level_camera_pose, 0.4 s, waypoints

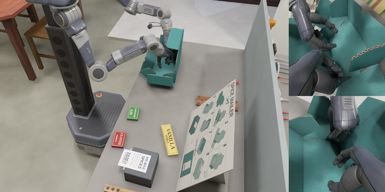R 103 891 1128, 1 100 0, 76 -1 65, 40, tips 15 20 125, 23 74 126, 7 76 126, -10 40 66, -21 39 59. L 154 896 1245, 33 94 -3, 8 1 100, 0, tips 12 -38 123, 24 -48 124, 6 -50 121, -10 -43 56, -22 -42 51. Base. Camera 942, -1 72 70, 100 1 0
R526723532501600500576499565040t500500500i500500500m500500500r500500500l500500500 L539724561533594497508501600000t500500500i500500500m500500500r500500500l500500500 B500500500

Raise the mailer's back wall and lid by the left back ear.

R521714527500600500569500572024t500509499i500491500m500491499r499500500 L539727562531595498507500600000t508465481i495515491m498515494l501500500
